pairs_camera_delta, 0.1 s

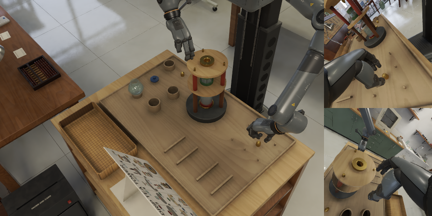R 91 -230 1279, 10 66 74, 36 67 -65, 72, tips 17 2 124, 28 90 125, 6 91 125, -13 40 67. L 407 118 1314, 9 65 75, 77 44 -47, 33, tips 17 -22 124, 26 -72 125, 6 -71 125, -13 -40 67. Base. Camera 1173, -9 -65 -75

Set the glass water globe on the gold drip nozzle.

R: position x=-43 y=+15 z=+24 rotation rx=+0.1 ry=-0.1 rz=+0.1 grip=+1 thumb thumb_x=+0 thumb_y=+0 thumb_z=+0 index index_x=+0 index_y=+0 index_z=+0 middle middle_x=+0 middle_y=+0 middle_z=+0 ring ring_x=+0 ring_y=+0 ring_z=-1 | L: position x=+0 y=+1 z=+0 grip=-1 thumb thumb_x=+0 thumb_y=+0 thumb_z=+0 index index_x=+0 index_y=+1 index_z=-1 middle middle_x=+0 middle_y=+0 middle_z=+0 ring ring_x=+0 ring_y=+0 ring_z=-1 | base forward=+0 left=+0 turn_left=+0.0
